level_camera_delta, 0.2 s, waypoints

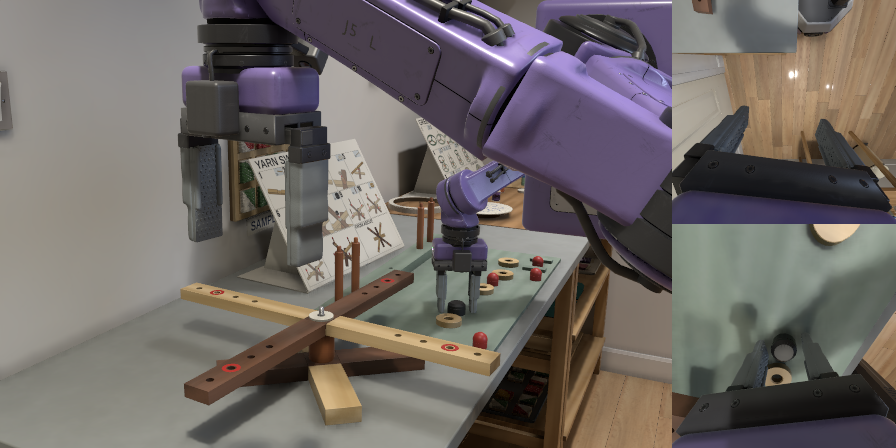R 227 464 1249, 0 100 1, 100 0 -3, 48. L -62 136 515, 0 100 0, 78 0 -62, 94. Base. Camera 490, 0 24 97, 100 0 0

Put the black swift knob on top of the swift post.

R500500500500500500460 L500500500500501500500 B500500500
